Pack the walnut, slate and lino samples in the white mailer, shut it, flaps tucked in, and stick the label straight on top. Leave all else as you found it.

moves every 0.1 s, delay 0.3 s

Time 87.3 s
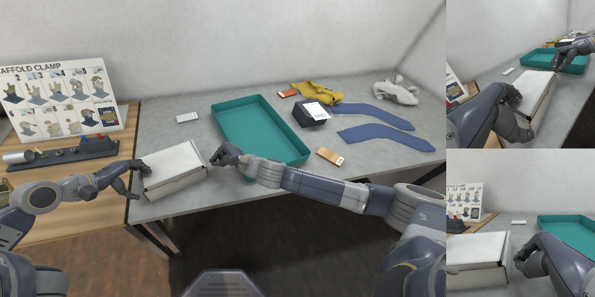C550 R493633347433574509493482598000t513542624i522549625m504554625r488551621l472553610e601595287 L438628323544590507479518404069t515495625i521412625m504412626r487410622l472410608e382587221 E500550

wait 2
Rt501503499i500502500
Lr500504500
L501501499498500500500
L501503498
L501506497498499501500r500504501
L502507497498499501500
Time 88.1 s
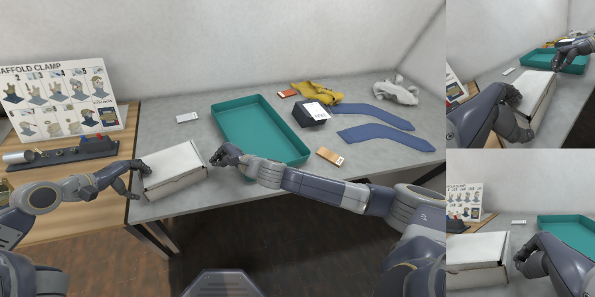C550 R493633347433574509493482598000t513541623i522549625m504554625r488551621l472553610e602595286 L438628323544590507479518404069t515495625i521412625m504412626r487410621l472410608e382587221 E500550

L502506497498499501500
L501504498
L500502498498500500500
hold
hold
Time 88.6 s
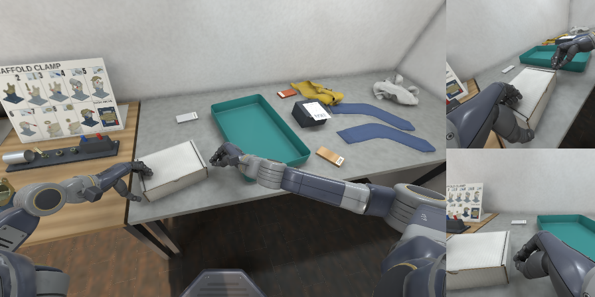C550 R493633347433574509493482598000t513541623i522549625m504554625r488551621l472553610e601595286 L438630322542590506480516403069t515495625i521412625m504412626r488411622l472410608e382587221 E500550

R514491500504502495500i501504501 L501498498
R529483502509504490500t501498500i501508502m500503500r500504501l500504500e516487492 L501492499
R542484505509504491500t501490500i502512501m500509500r500511501l500509500e523482485 L502484504500502501500
R551490507507504493500t501484501i501515501m500512501r500516501l499513500e527480477 L505478511501505503500t500497500i500504500m500504500r500504499l500507501
R555493509507504493500i500514499r500511500l500511500e527480473 L510478527502509507500t500496500i500505500m500505500r500505499
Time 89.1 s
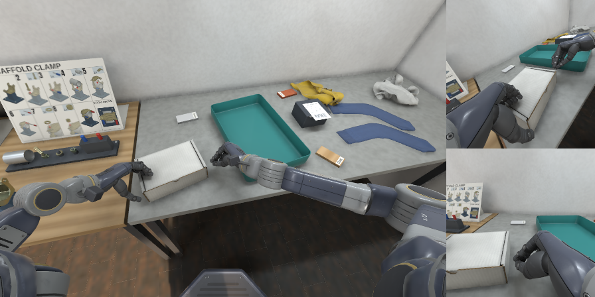C550 R495632347435575512493479598000t513541623i522549625m504554625r488551621l472553610e603594286 L438630322542590505480515403069t515495625i521412625m504412626r488412622l472410608e382587221 E500550

R555493509507504494500i499509499m500505500r500506499l501507500e524481471 L514480542504514510500i500505500m500505500r500505500l500506500
R554494509506505494500t501498500l501504500e521483470 L517481551505518512500t500496500i500505500m500505500r500505500l500504500
R554494509506504494500i499501500e518483470 L518482554505519513500i500505500m500505500r500505500l500504500
R554493508506504494500i499499500e515484470 L519482552506518512500t500496500i500505500m500505500r500505500l500505500
R555493508506504494500t500501500e512486471 L518483547506517511500t500496500i500505500m500506500r500505500l500505500
